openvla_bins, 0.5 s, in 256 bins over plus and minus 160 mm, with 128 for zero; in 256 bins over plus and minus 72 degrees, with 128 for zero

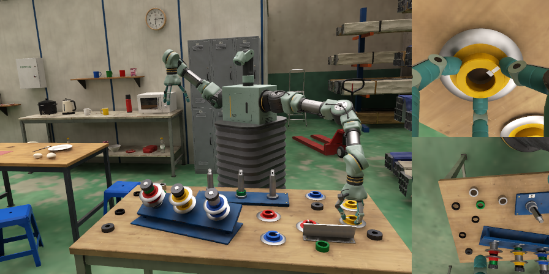R -181 -203 1818, 5 98 22, 70 12 -70, 142, tips 0 -82 147, 71 41 147, -71 41 147. L 592 327 1301, 4 98 22, -90 -5 43, 44, tips 0 30 145, 26 -15 145, -26 -15 145. Base. Camera 647, -5 -98 -21

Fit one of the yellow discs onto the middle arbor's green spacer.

128 128 128 128 128 128 255 128 128 128 128 128 128 128 128 128 104 90 135 128 143 132 52 128 128 128 128 128 128 128 128 128 128 128 128
